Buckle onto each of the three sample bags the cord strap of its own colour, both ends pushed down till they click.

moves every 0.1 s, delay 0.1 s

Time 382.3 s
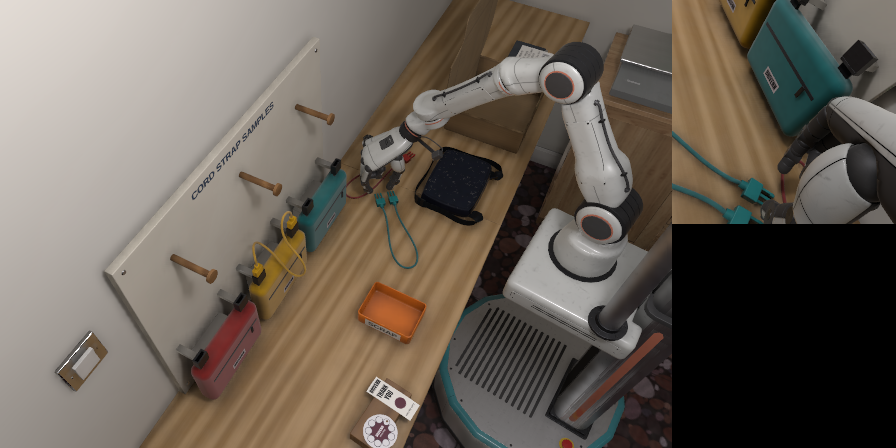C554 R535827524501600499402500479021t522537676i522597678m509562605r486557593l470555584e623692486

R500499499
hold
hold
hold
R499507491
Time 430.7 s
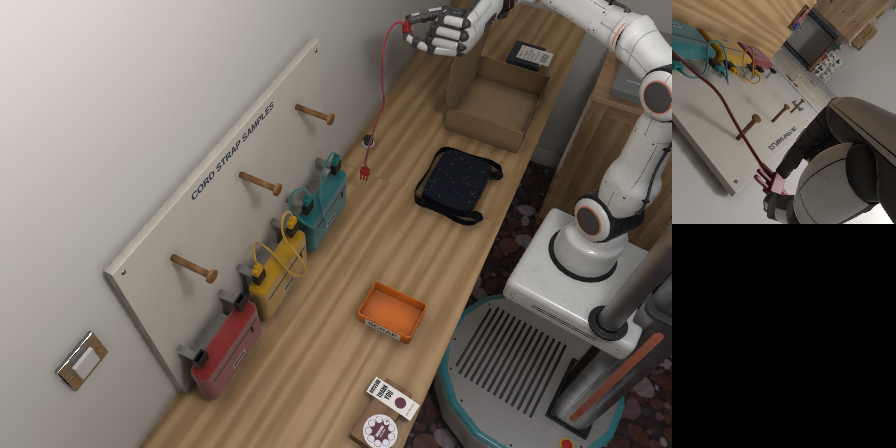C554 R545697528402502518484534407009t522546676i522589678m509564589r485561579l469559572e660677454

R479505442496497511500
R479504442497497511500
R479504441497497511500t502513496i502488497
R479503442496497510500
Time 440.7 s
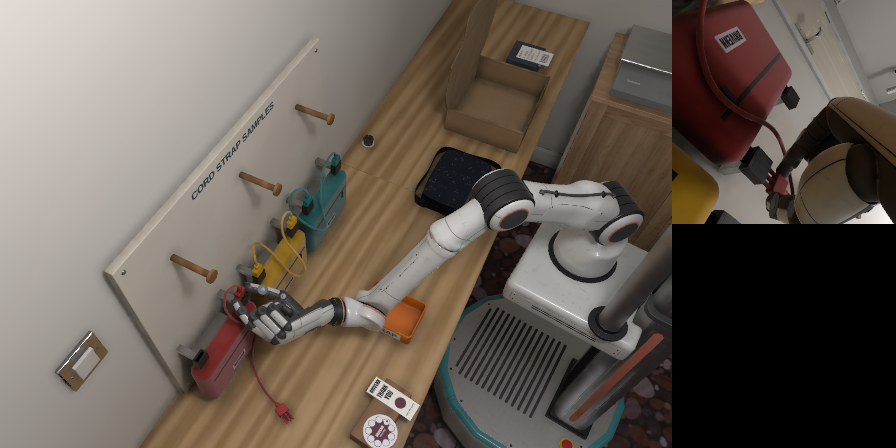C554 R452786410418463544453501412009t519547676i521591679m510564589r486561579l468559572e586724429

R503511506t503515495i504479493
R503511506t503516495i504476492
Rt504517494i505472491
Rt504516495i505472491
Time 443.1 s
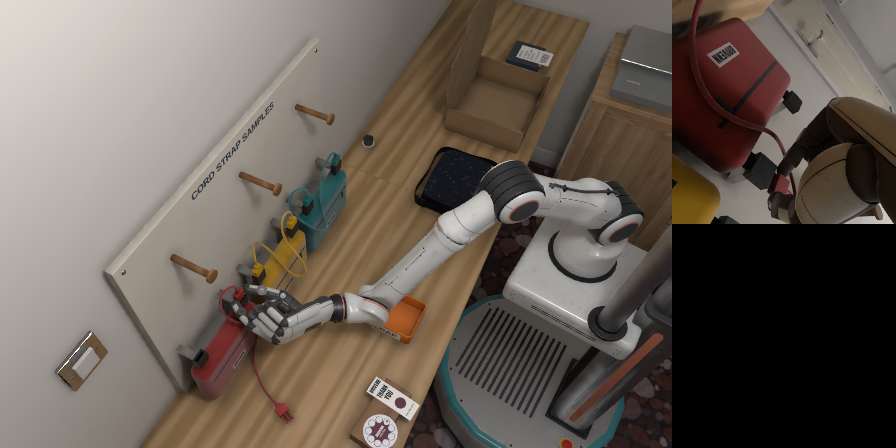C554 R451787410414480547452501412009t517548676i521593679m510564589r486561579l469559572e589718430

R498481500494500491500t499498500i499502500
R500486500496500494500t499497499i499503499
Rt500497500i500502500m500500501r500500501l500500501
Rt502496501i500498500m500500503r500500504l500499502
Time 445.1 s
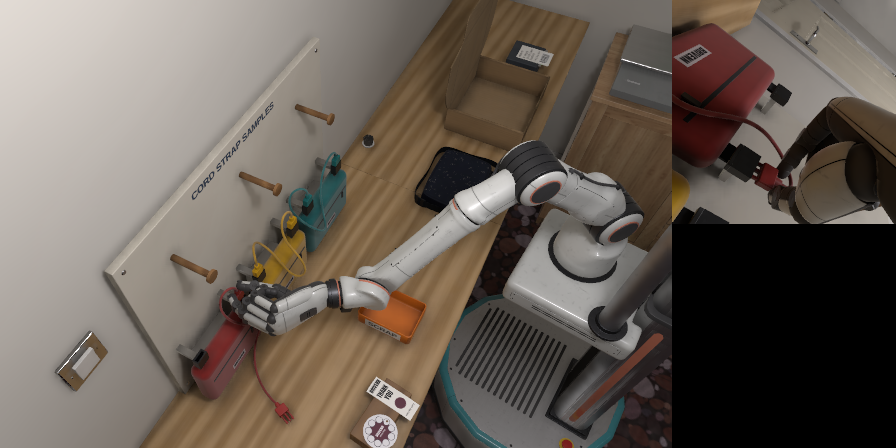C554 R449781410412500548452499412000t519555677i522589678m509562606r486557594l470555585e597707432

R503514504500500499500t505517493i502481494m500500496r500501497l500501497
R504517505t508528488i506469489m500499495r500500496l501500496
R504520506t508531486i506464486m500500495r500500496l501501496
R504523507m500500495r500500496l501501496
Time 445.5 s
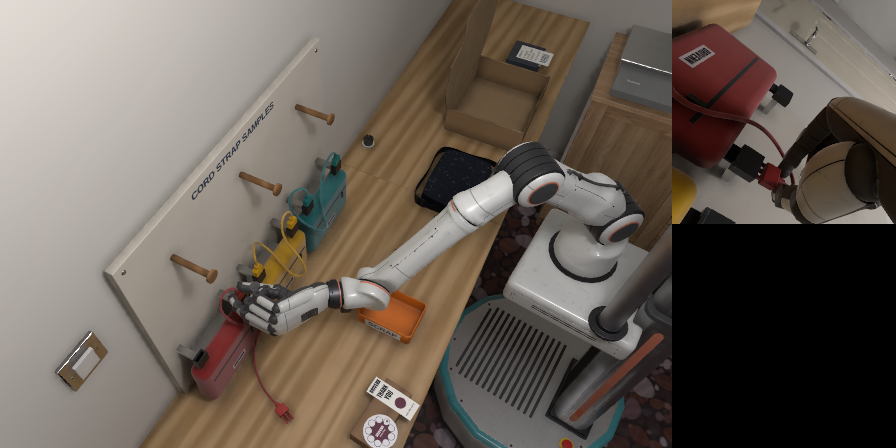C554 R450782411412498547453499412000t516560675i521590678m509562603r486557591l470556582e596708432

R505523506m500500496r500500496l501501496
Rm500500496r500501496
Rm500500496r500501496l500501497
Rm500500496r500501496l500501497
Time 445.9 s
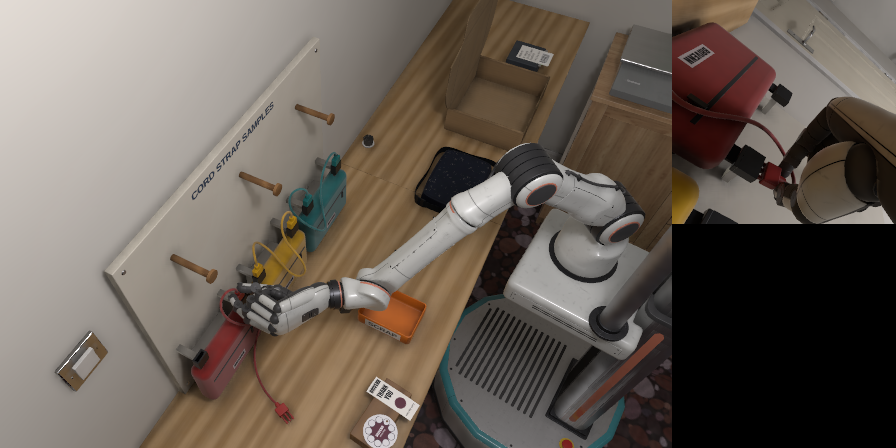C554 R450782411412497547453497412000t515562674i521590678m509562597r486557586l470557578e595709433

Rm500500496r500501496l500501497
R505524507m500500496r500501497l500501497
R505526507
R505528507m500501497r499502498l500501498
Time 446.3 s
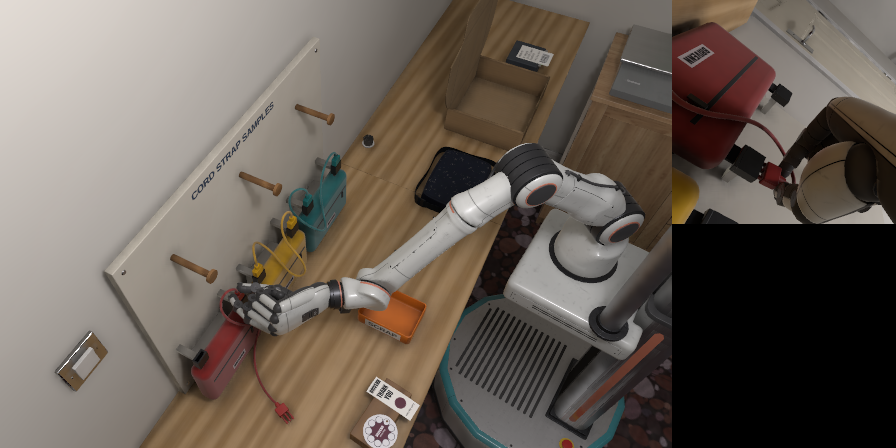C554 R450782411412497547454497412000t515562674i521591678m509562592r486558582l469558574e595709433

R505529508
hold
hold
hold
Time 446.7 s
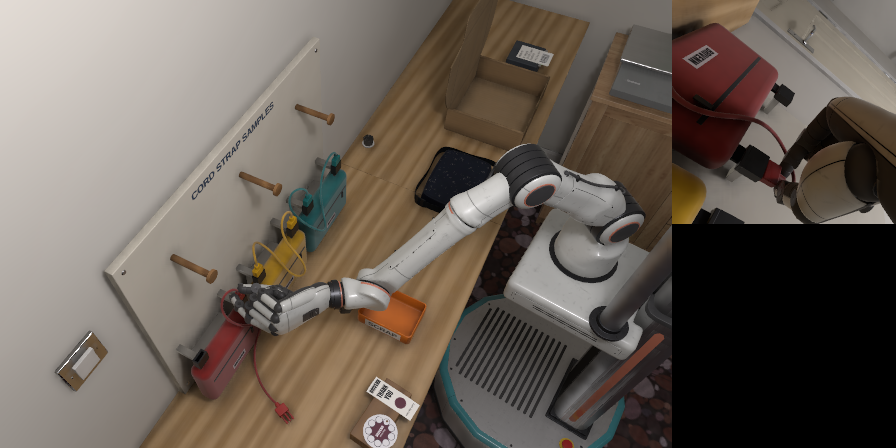C554 R450784412412497547453496412000t516564673i521589678m509563589r486560580l469559572e594710433

hold
R502515502
R501507498
R499501496
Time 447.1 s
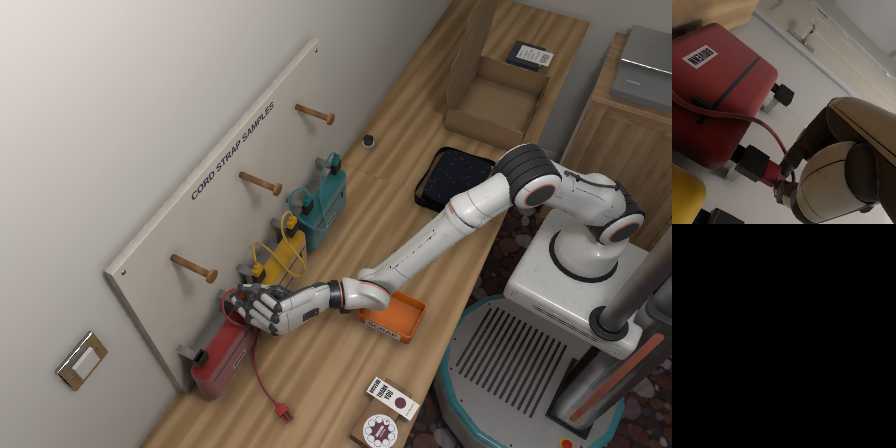C554 R450783411412498547453496412000t517564673i522589678m509563589r486560580l469559572e594710433

R498497495
R499496497
R500495498
hold
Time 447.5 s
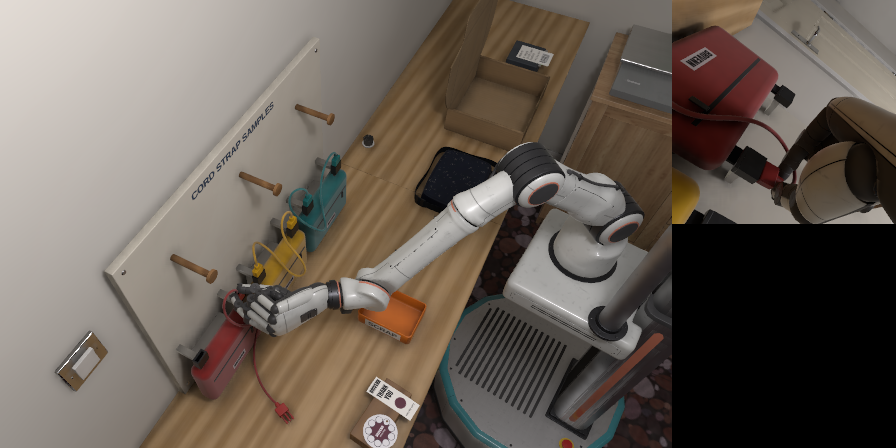C554 R450783411412500548452499412000t518561674i522586678m509563589r486560580l469559572e596708432

hold
Rm500501500r500501499
R502496497t505517493i504479492m500500503r500500502l501499502
R512495492500499500500t503494500i501497498m500499511r500499505l501497508
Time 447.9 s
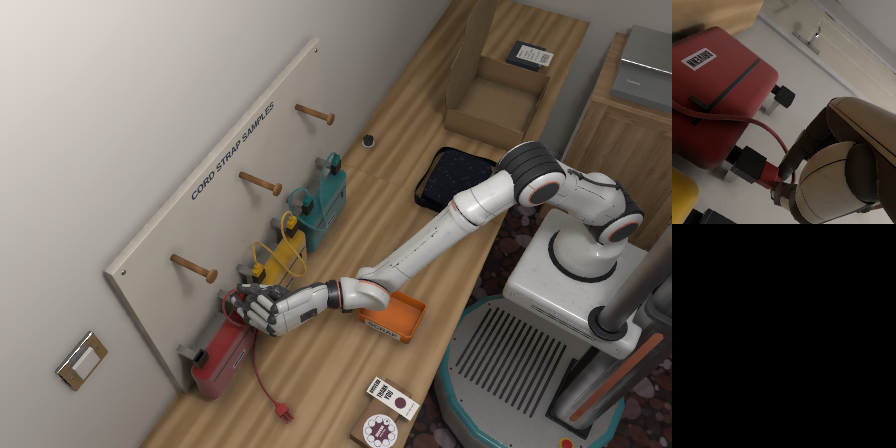C554 R450783410412501548452500412000t519561675i522585678m509564589r486560579l469559572e596708432

R523494486499497499500t502478502i499509500m500498509r500497511l501498508
R534494482494494494500t501475502i498514501m499499512r500498507l501498509
R536493481488491489500t500481502i498513502
R531495482484490486500t500494500m500499504r500500503l501499504
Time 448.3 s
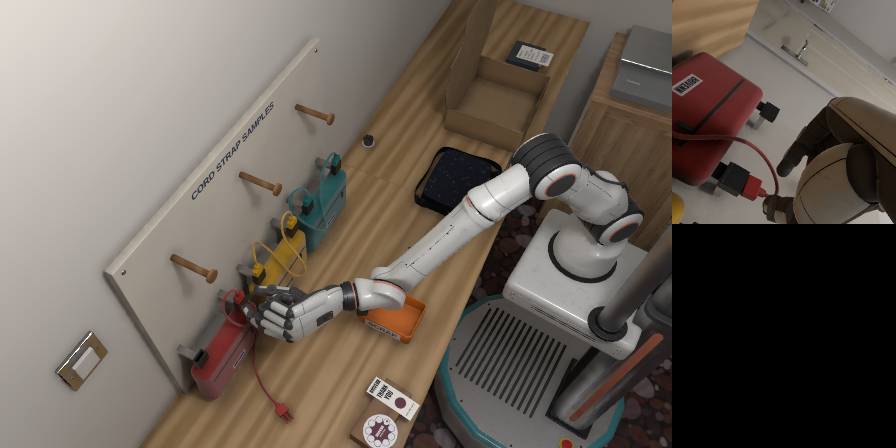C554 R460781404410509542458497409017t521539677i522594677m509561602r486558589l470556582e602702432

R522500485484490484500m500500502
R515503486484491483500r500500503
R512505485484492482500r500500502
R509507485485493482500
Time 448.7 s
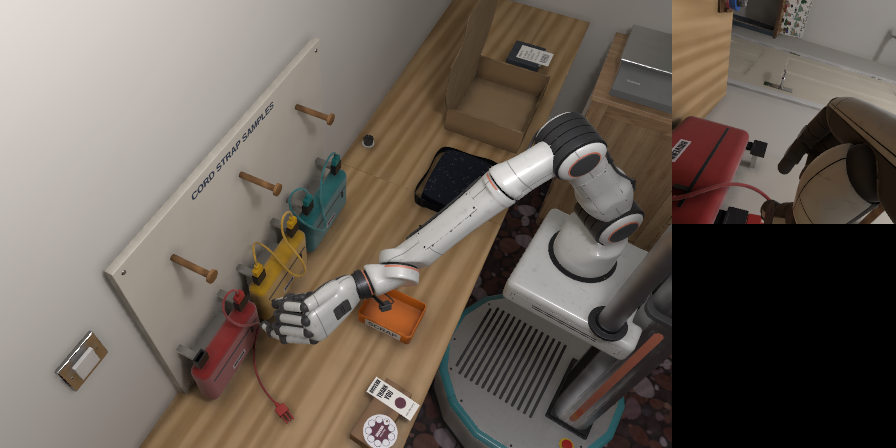C554 R469783396411538524468484407021t521537676i521596678m509561605r486557592l470555585e611694437

R505508486487494482500r500500501
R502510486488496483500
R499511487489498484500
R497511488490499484500
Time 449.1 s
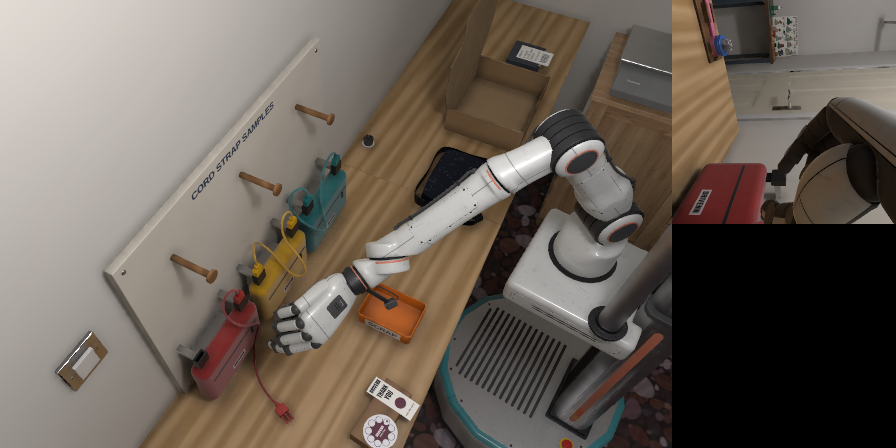C554 R471789388423563508470475408021t521537676i521596678m509561605r486557593l470555585e611693439

R497511489491499485500
R497511489492500486500
R496511489492501486500
R496512489493503486500
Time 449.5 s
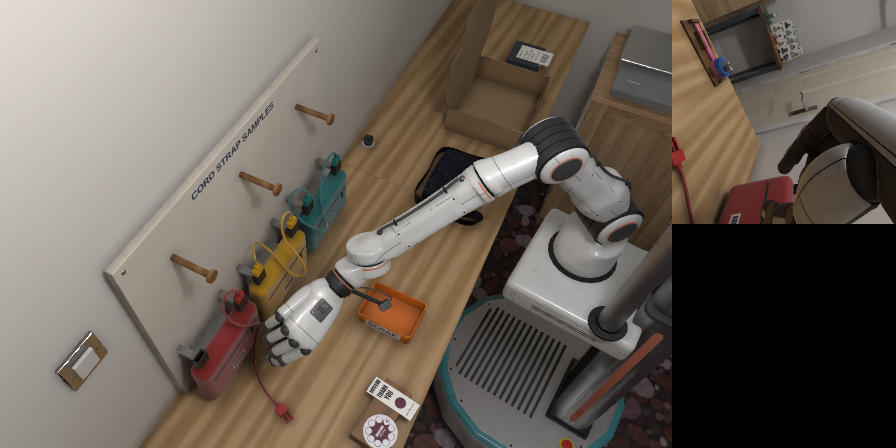C554 R470796382439579500464472411021t521537676i521596678m509561605r486557593l470555585e605698438

R496512489494503486500
R496512489495504487500
R496513490495505487500
R496514489495505487500
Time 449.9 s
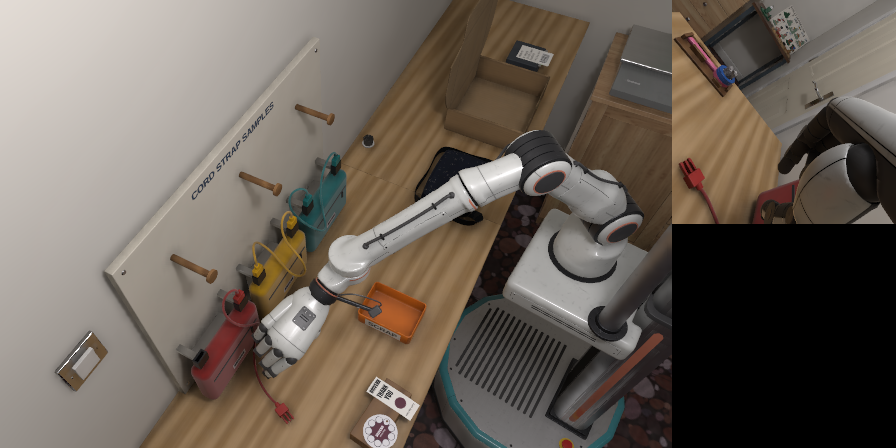C554 R469802377457590496453474416021t521537676i521596678m509561605r486557593l470555585e599704436

R496514490496506487500
R496515490497507487500
R497517489498508487500
R497519489499510486500
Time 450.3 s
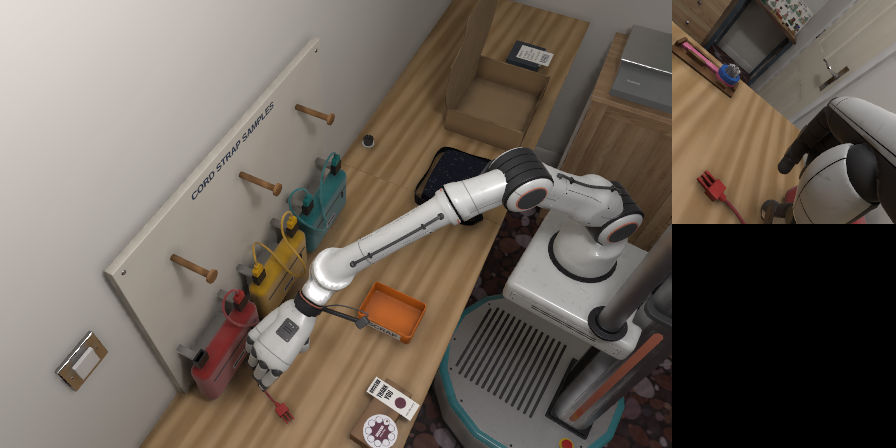C554 R468810373476597495441481422021t521537676i521596678m509561605r486557593l470555585e592713433

R498522488500511485500
R498525491501510487500
R498526494501509490500
R497522495501506494500
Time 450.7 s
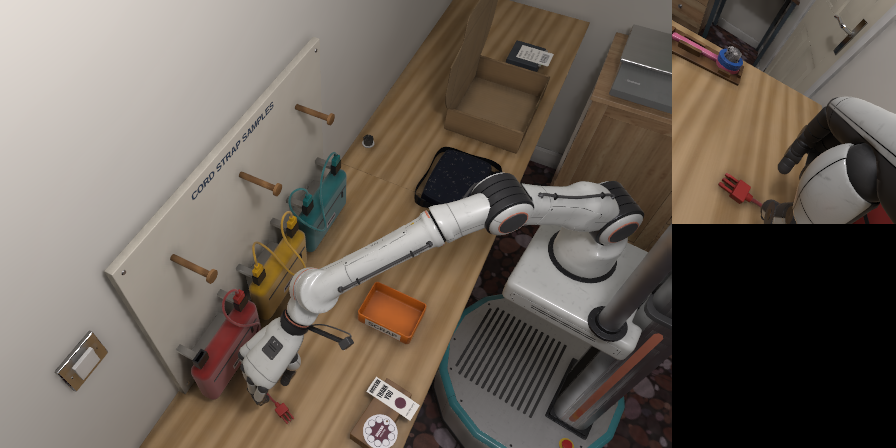C554 R467821369497600498427496431021t521537676i521596678m509561605r486557593l470555585e585725428

R497517494501502497500
R499509496
hold
hold
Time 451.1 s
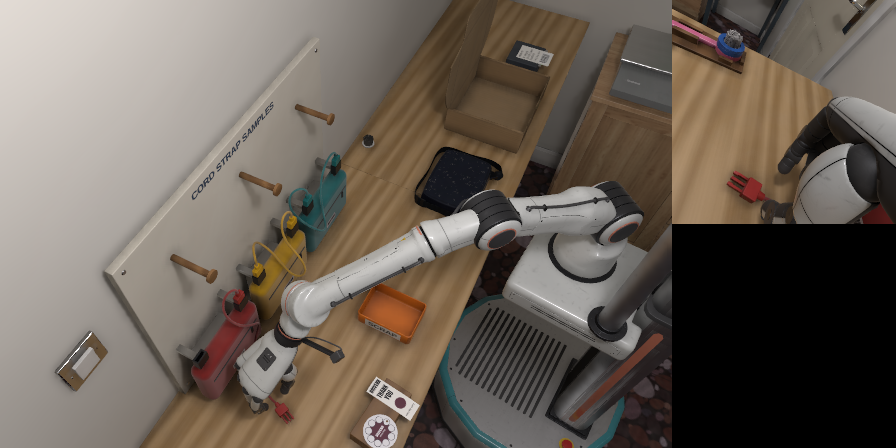C554 R466828367502600500425501434021t521537676i521597678m509561605r486557593l470555585e582735426

hold
R508509494501501501500
R514518489501502501500
R512520491
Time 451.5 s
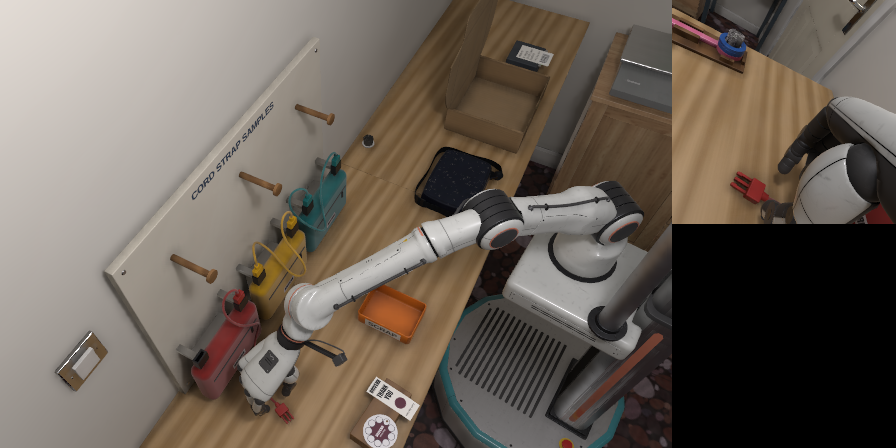C554 R468831365501600500424501435021t521537676i521597678m509561605r486557593l470555585e582734425

R504515498
R502513501
R502511500
R502506500
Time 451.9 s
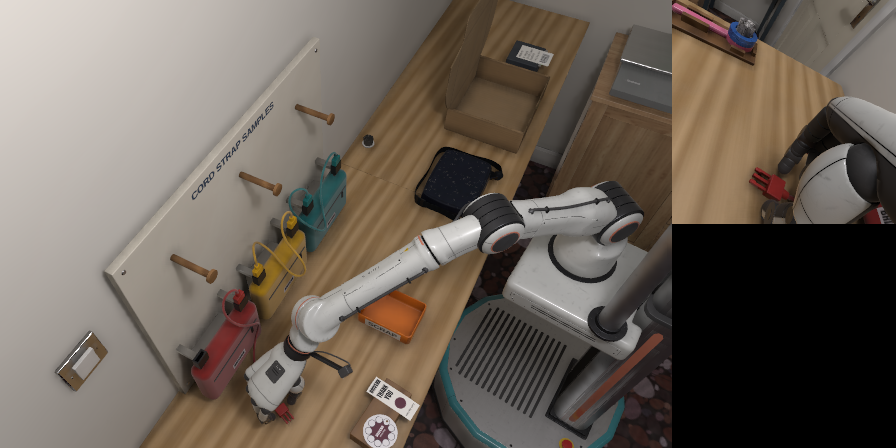C554 R470838364500600500424501435021t521537676i521597678m509561605r486557593l470555585e582735423

hold
hold
Rt500504500i500496500
hold
hold
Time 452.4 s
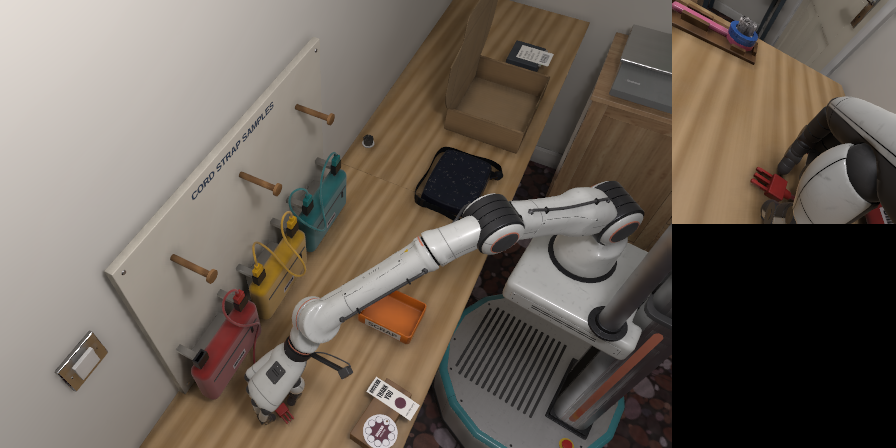C554 R470838364500600500424500435020t521537676i521596678m509561605r486557593l470555585e582736423

R502501501t500503500i500495500
Rt500503500i500495500
Ri500494500
Rt500503500i501493499
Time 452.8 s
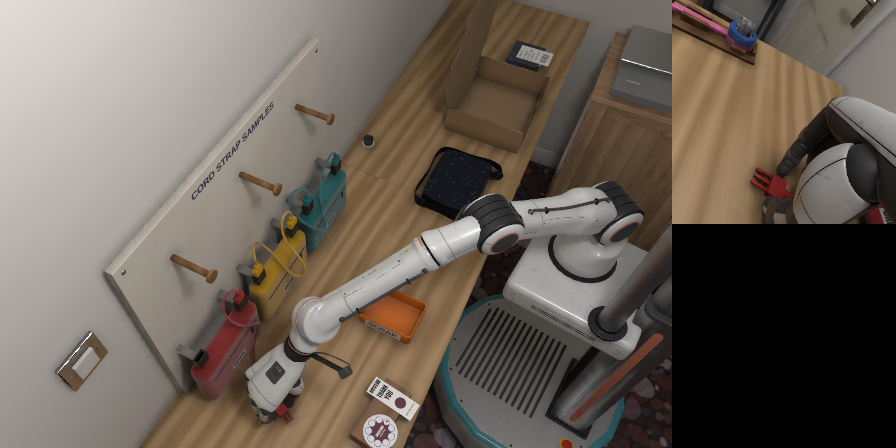C554 R470838364500600500424500435014t522542676i521593678m509561605r486557593l470555585e582736423

Rt500503500i501493499
Rt499499500i500498499
Rt500503499i501494499m500500499r500500499l500500499
Rt500508498i501490498m500500496r500500496l500500496
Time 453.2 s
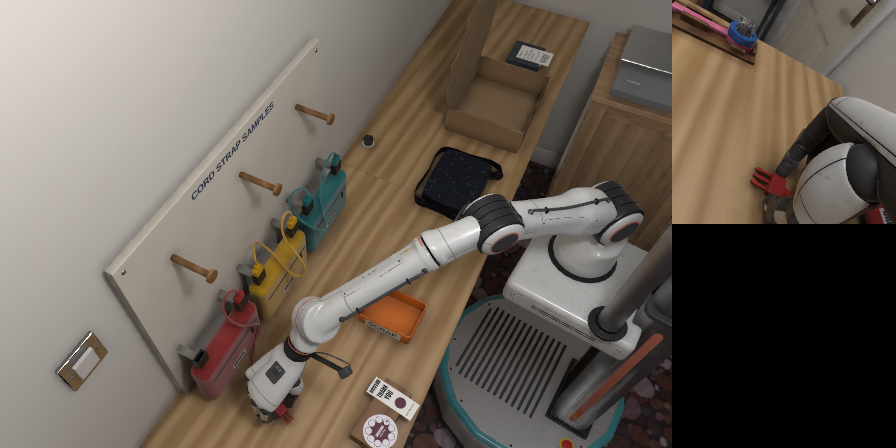C554 R470838364500600500424500435011t522543677i522589678m509561606r486557593l470555585e582736423

Rt501512497i502487497m500499495l501500496
Rm500500495r500500496l501501496
Rt501513497i502487496m500500495r500500496l501501496
Rm500500495r500500496
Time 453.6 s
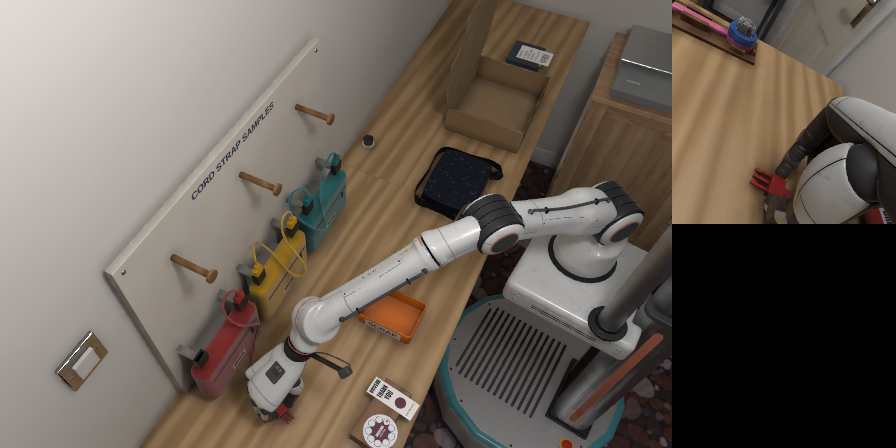C554 R470838364500600500424500435009t522544676i522587678m509561601r486557589l470556581e582736423

Rm500500496r500501496l501501497
Rm500500496r500501496l500501497
Rm500500496r499501496l500501497
Rm500500496r499501496l500501497
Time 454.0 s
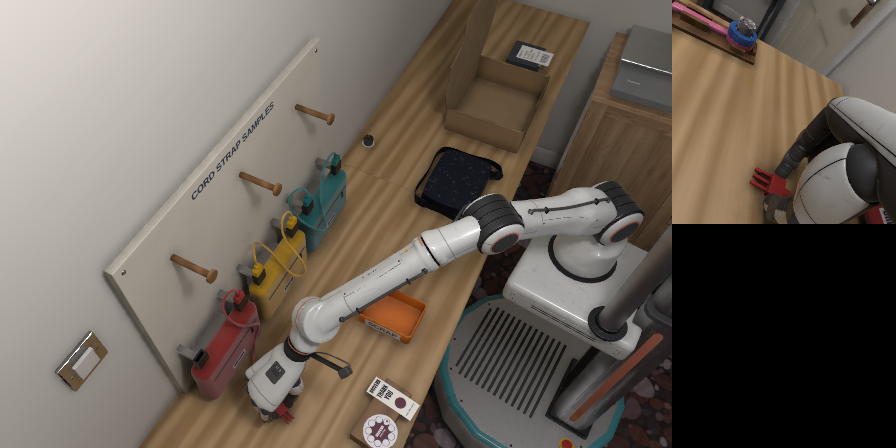C554 R470838364500600500424500435009t522544676i522587678m509562595r486558584l470557576e582736423

Rm500501496l500501497
hold
Rt502512497m500502498r500502499l500501499
hold
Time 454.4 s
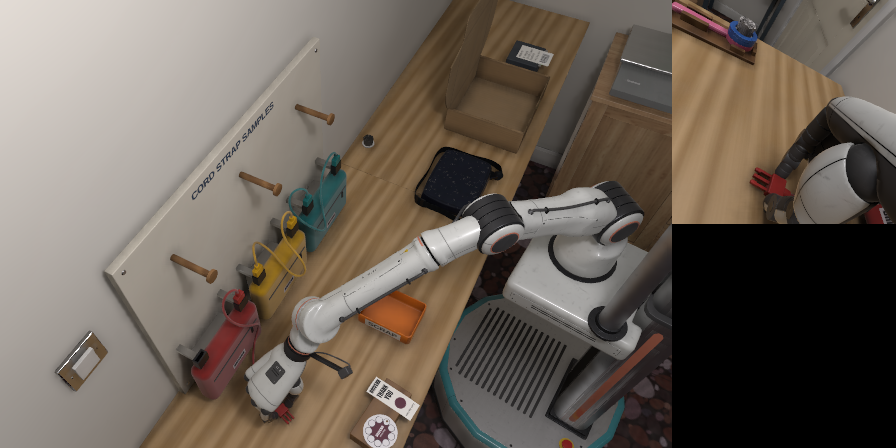C554 R470838364500600500424500435009t522544676i522587678m509562590r486559580l469559573e582736423

R503495501500500500500
R504483502499499501500r499502499
R503468502498496505500
R502458502497492510500
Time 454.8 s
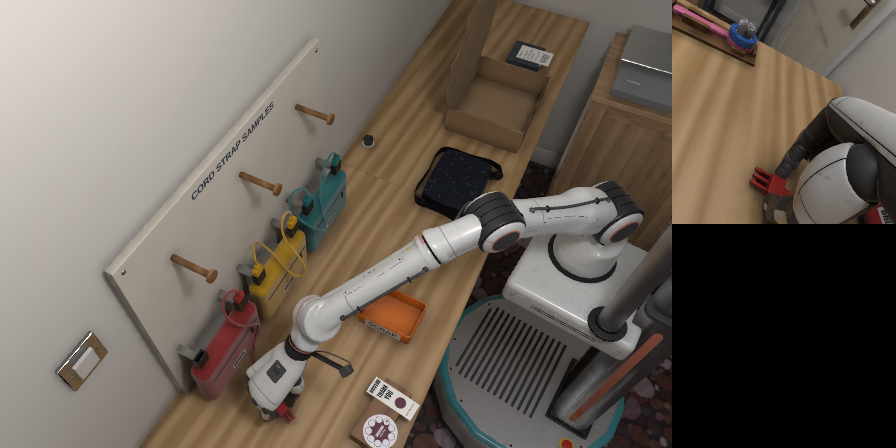C554 R470836364499600499424499435010t522544676i522587678m509564589r486560580l469559572e583733424

R502460501497489512500
R501466502498489513500
R500473502499490513500
R501477502499491513500
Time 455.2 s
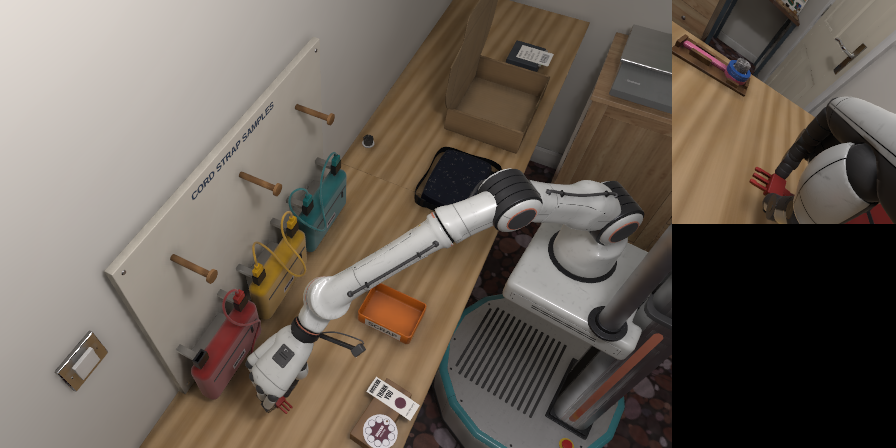C554 R469819364482598494436484425010t522544676i522587678m509564589r485561579l469559572e589720428

R501478502500492514500
R502479502501493514500
R502480501502494513500
R501481502502495513500
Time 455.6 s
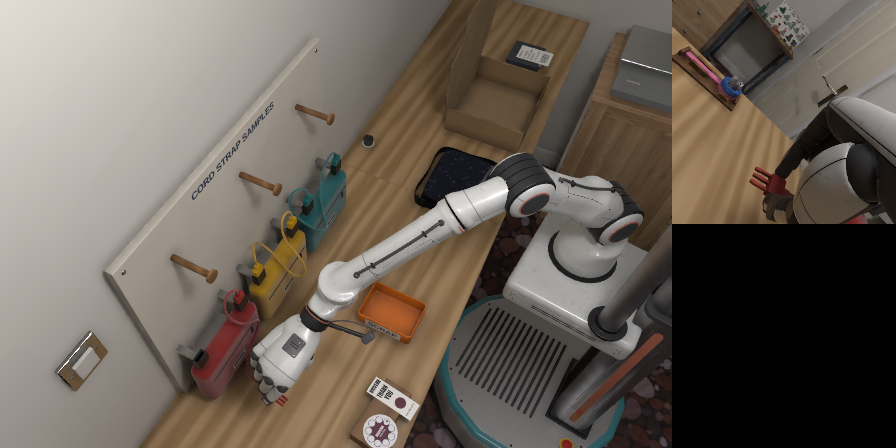C554 R468809364463592491450472418010t522544676i522587678m509564589r485561579l469559572e593712430

R501481501503496514500
R501481501503497514500
R501481500504498514500
R500481501505499514500
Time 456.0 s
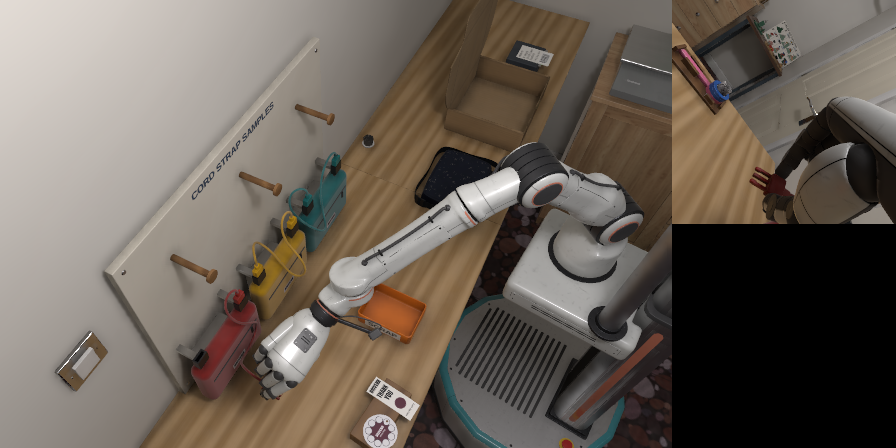C554 R467801365445583491461466415010t522544676i522587678m509564589r485561579l469559572e598707431

R500481500506499514500
R499482500507500514500
R498482500507501514500
R497482500508502515500
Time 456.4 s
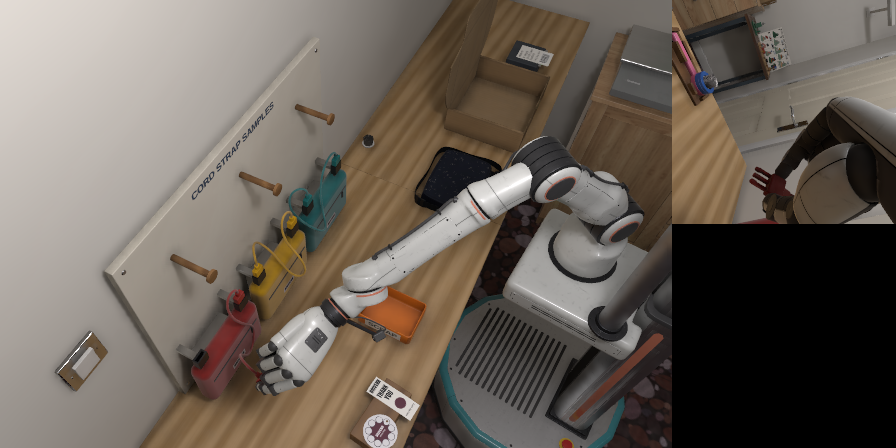C554 R465792365429570497469465411010t522544676i522587678m509564589r485561579l469559572e602703431

R494482501509504515500
R492482502510505515500
R489483502511505515500
R486485502512507515500
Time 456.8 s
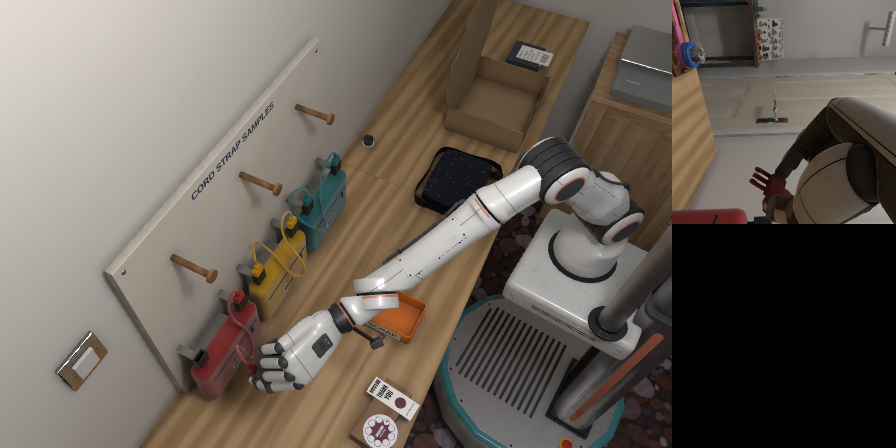C554 R462784366416553508472470409010t522544676i522587678m509564589r485561579l469559572e604701428

R483487502514509516500
R480488503515510516500
R477492504516511515500
R474496505516512514500
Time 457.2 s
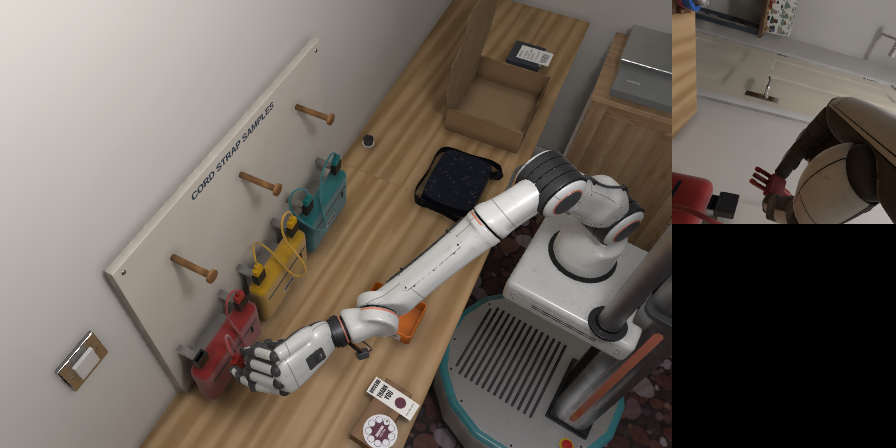C554 R453777368408530527467481408010t522544676i522587678m509564589r485561579l469559572e602706423

R473501506515512512500
R472502507513510509500
R474502507509507506500
R480501505504504504500
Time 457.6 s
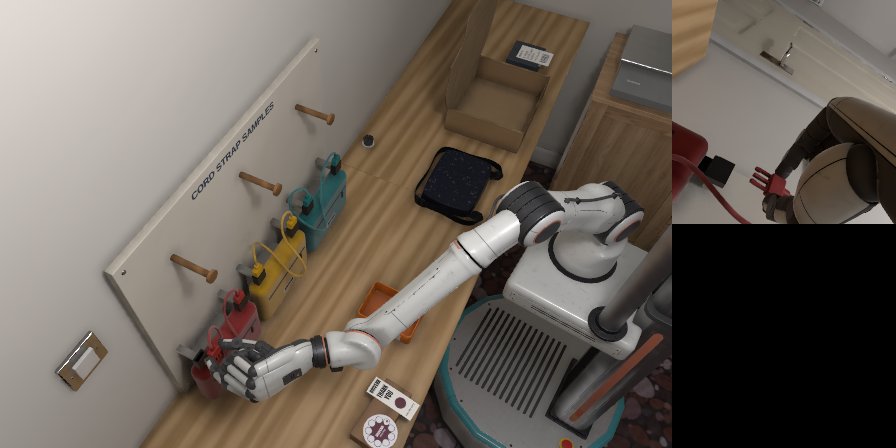C554 R441776371412507547453495412010t522544676i522587678m509564589r485561579l469559572e594720416

R487500503
hold
hold
hold
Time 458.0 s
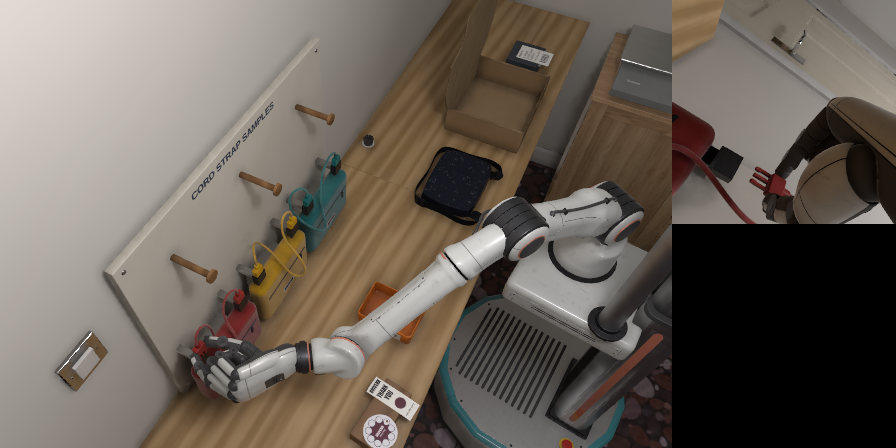C554 R435777373414502550450496414010t522544676i522587678m509564589r485561579l469559572e590727414

hold
R498500503501498501500
R495502506502497502500
R495505506502497502500
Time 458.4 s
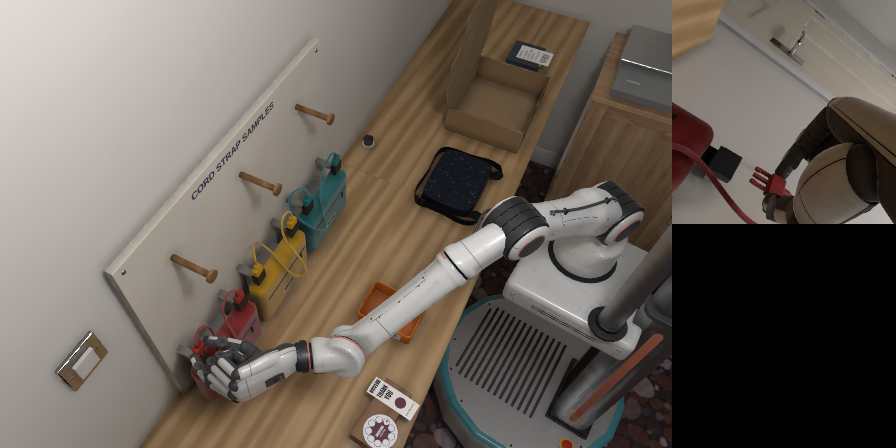C554 R434777373413501549451497413010t522544676i522587678m509564589r485561579l469559572e590727415

R497507503
R499507501
R501506501
R502505501
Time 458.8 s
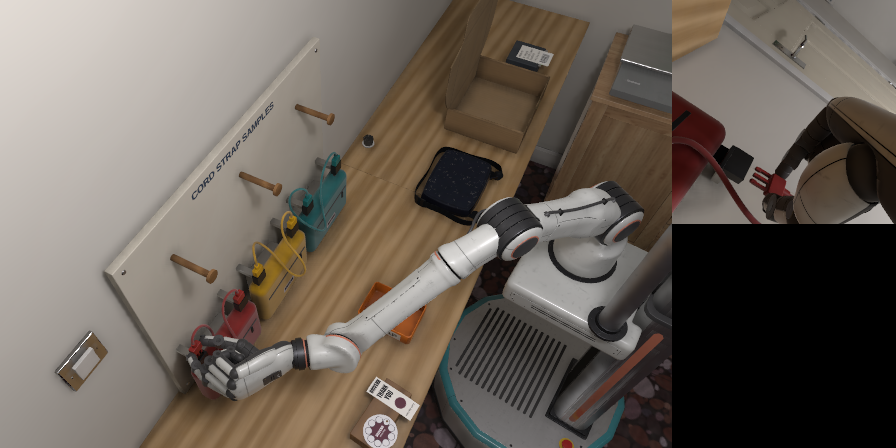C554 R432780374412499547453497412010t522544676i522587678m509564589r485561579l469559572e588730416

R501505501
R501505501
R501503501
R502500500
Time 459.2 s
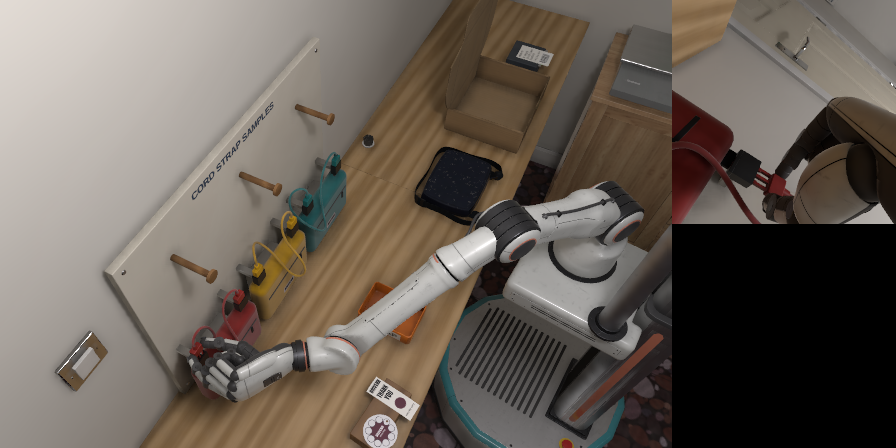C554 R432783374412499547453497412010t522544676i522587678m509564589r485561579l469559572e587731416

hold
hold
hold
R501500501t502520494i503481494m500500501r500500501l501500501
R501502501t502529490i504473490
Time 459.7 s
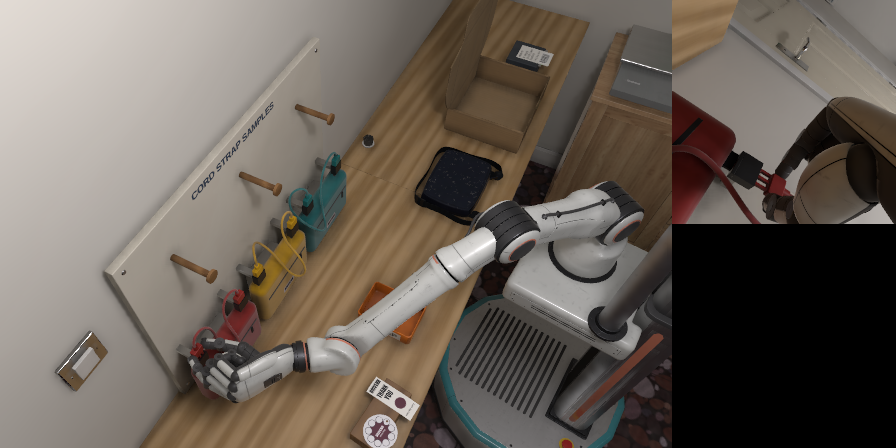C554 R432783374412499547453497412010t522544676i522587678m509564589r485561579l469559572e587732416

R502505502t502530489i504472489
R502508503i505471489m500500499r500500499l500500499
R502511504t504529490
R502513504
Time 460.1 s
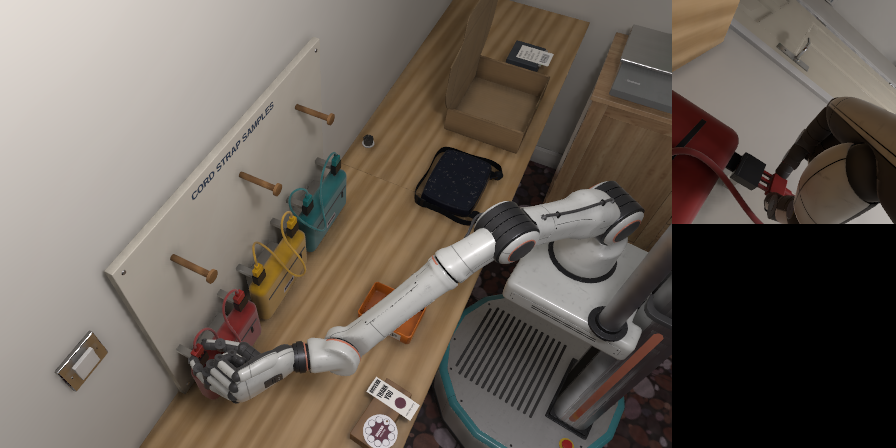C554 R432784375412499547453497412008t521546676i522588678m510564590r485561580l469559573e587732416

R502513504
R501507503500501499500
hold
hold
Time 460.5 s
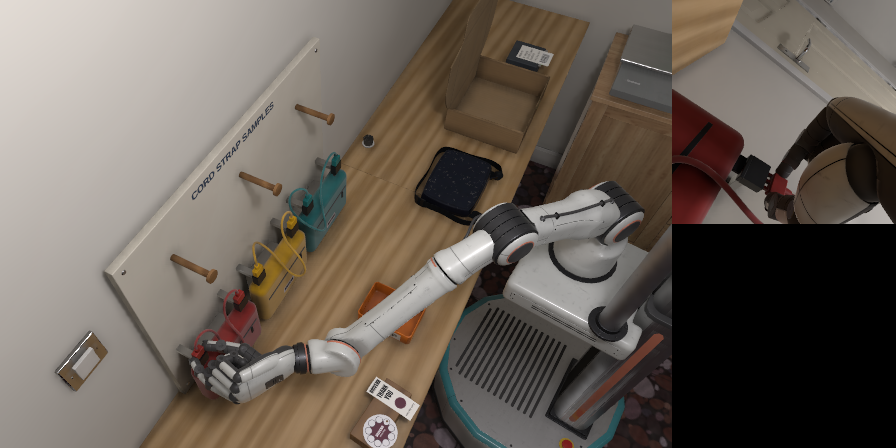C554 R432786375412498547453497412008t521546676i522588678m510564589r486561580l468559572e587733415

R501502501t504521493i504477492
R500497499t501507498i501492498
R500495499t499500500i500501500
R500493501500500499500t500499500i500502500
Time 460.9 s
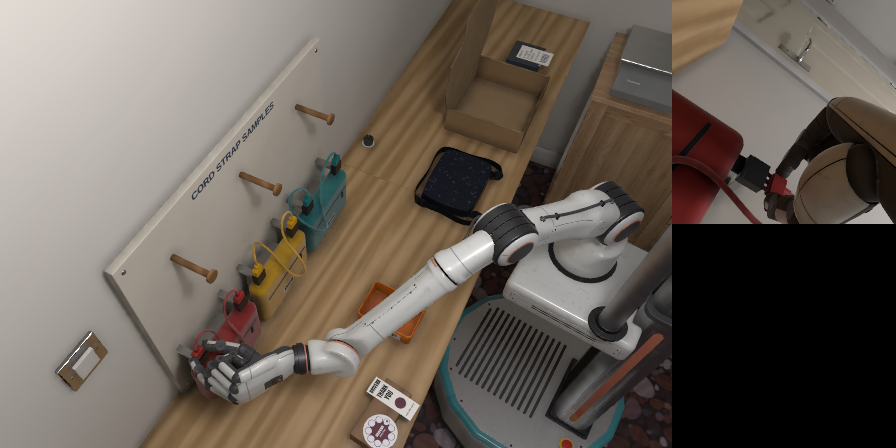C554 R432786375412499547453497412009t521545676i522588678m510564589r486561580l468559572e587733415

R499489502t500499500i500502500
R499486502501500499500t500498500i500502500
R500491501t499497500i499503500
hold
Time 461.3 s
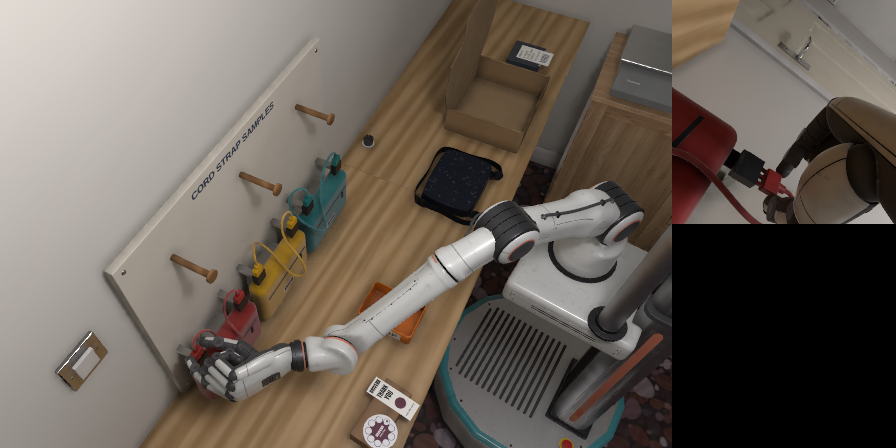C554 R431782375412500547453499412013t521543676i522591679m510564589r486561580l468559572e587732416

Rt500499500m500499507r500497504l501498505
Rm500499506r500497509l501498504
R502498501t501502500i501495499m499499515r500497513l502497512
R501495501t501504500i501492499r500499510l501498509
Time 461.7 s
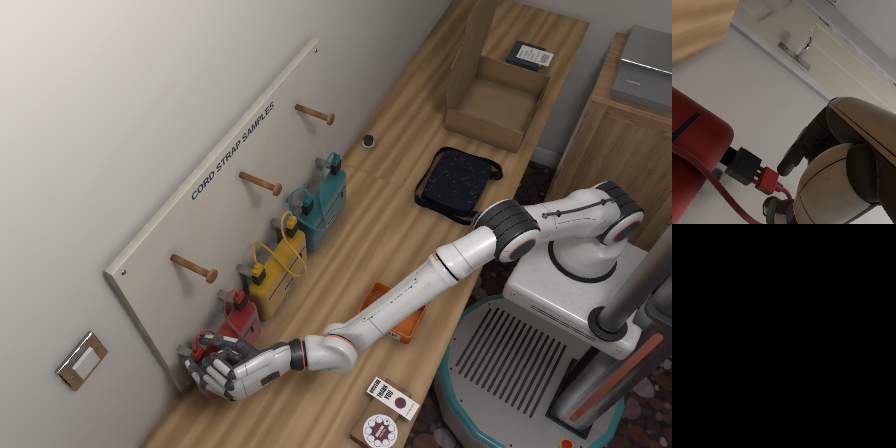C554 R431782375412500547453499412016t521541676i521594679m510562594r486558584l469558576e587731416

R499492502i501493500
R499493502500500499500t500503500i500496500
R501495501t500503500i500495500m500500501
Ri501495500
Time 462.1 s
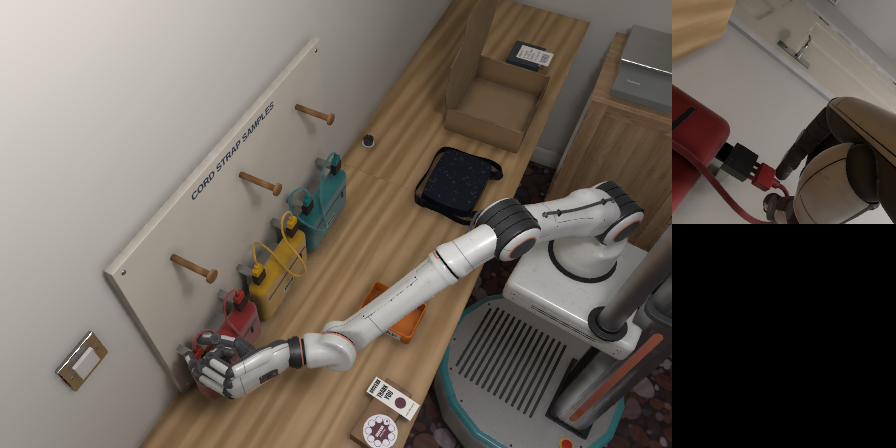C554 R430780375412500547453499412008t522545676i522586678m509562605r486557594l469555585e588730416

R502499500t500503500i501495500
Rt500503500i501495500
R501500501t499503500i500495500
R501500501t499503500i500495500
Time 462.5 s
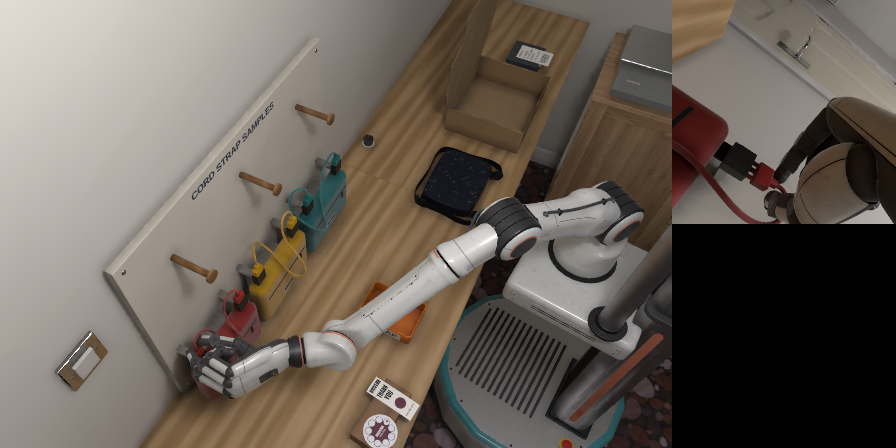C554 R431779375412501547453500412002t522548676i523581678m509562605r486557594l469555585e588730416

R501502501t500504501i500499500
R502504501t501500500i500497499
R503507502t502512496i503485495m500500498r500500498l501500498
R503509503t503524490i505472488m500499495r500500496l501501496
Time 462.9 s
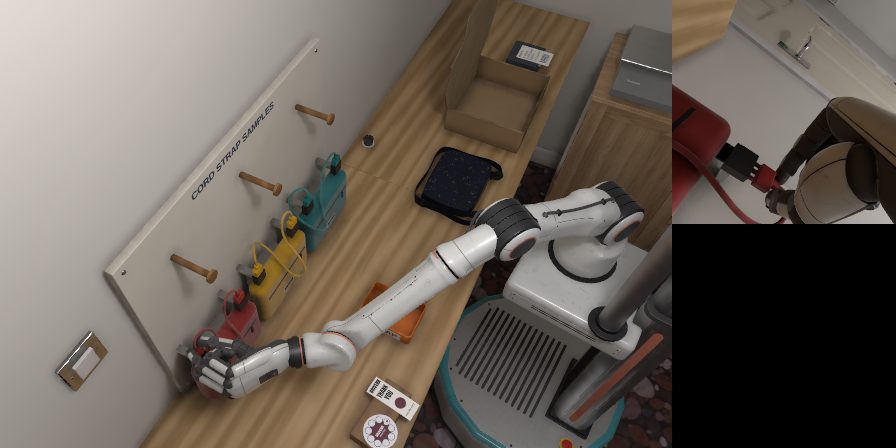C554 R431780375412501547453499412000t521550677i523579679m509562606r486557594l469555585e587731416

R503512504t504533486i507464483r500500496
R503516505t504532487i505463483m500500495r500500496l501501496
R503521507m500500495r500500496l501501497
R503521507r500501496l501501497
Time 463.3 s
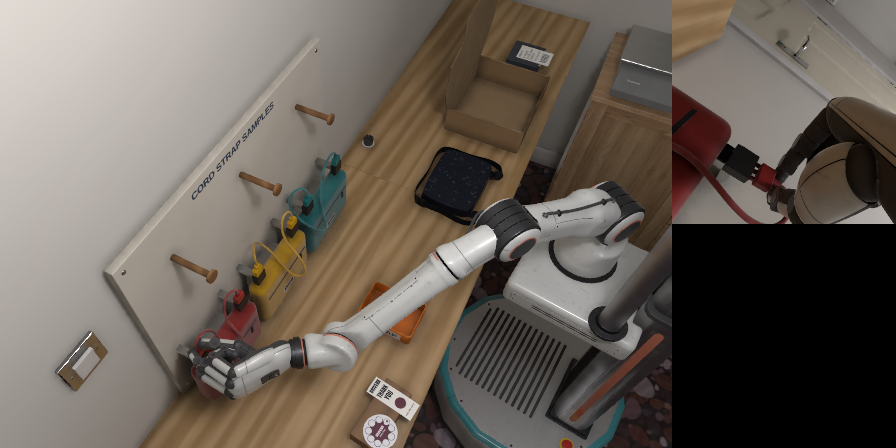C554 R431781375412499547453498412000t520554675i523579679m509561600r486557589l470557580e587731416

R503523507i508461482m500500496r500501496l500501497
R503526508t506530487m500500496r500501496l500501497
R503525508
R504523509i508459482m500500496r500501496l500501497
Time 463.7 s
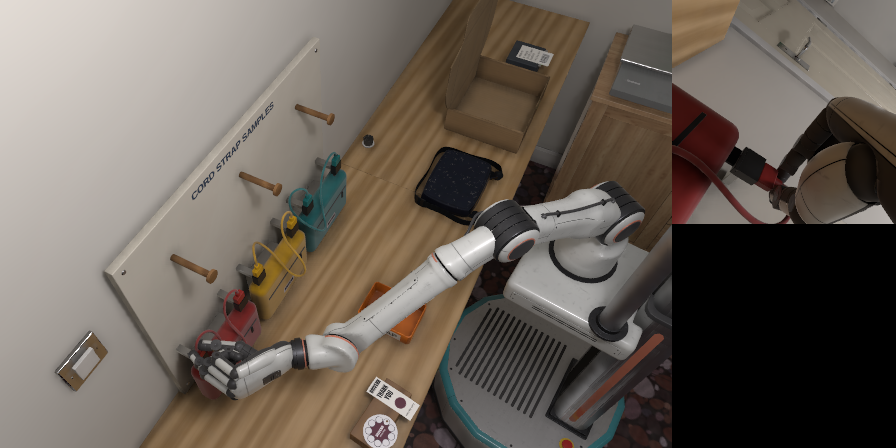C554 R431783376411498546454498411000t519556675i522581680m509562595r486558584l470558576e587732416

R504523508
Rm500501497r499501497l500501498
hold
R502521507i508456481m500502498r499502499l500500499
